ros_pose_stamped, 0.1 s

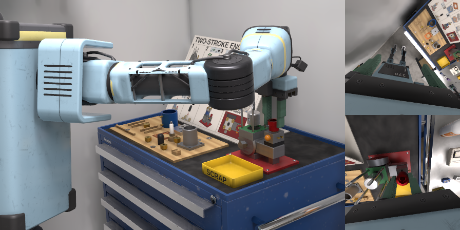R 320 -610 123, 0 0 -100, -47 -88 0, 31. L 361 -10 478, 0 0 -100, 0 -100 0, 110. Base. Camera -997 -889 558, 88 37 -29, 37 -93 -6
right_pose: {position: {x: 0.3204, y: -0.6097, z: 0.1229}, orientation: {x: -0.970, y: 0.243, z: -0.001, w: 0.002}}
right_gripper: {position: 0.0309}
left_pose: {position: {x: 0.3608, y: -0.0104, z: 0.4779}, orientation: {x: -1.000, y: 0.000, z: -0.002, w: 0.001}}
left_gripper: {position: 0.1100}
base: {forward: 0.0000, left: 0.0000, turn_left: 0.000}

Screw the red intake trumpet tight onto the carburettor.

right_pose: {position: {x: 0.3203, y: -0.6098, z: 0.1228}, orientation: {x: -0.906, y: 0.424, z: -0.001, w: 0.002}}
right_gripper: {position: 0.0190}
base: {forward: 0.0001, left: 0.0000, turn_left: 0.000}
